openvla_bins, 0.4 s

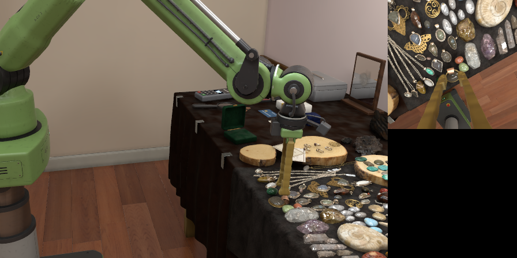R 221 137 1015, -2 93 38, -7 37 -93, 29. Camera 1311, 2 -93 -37

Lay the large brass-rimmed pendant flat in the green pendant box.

133 132 132 128 133 130 76
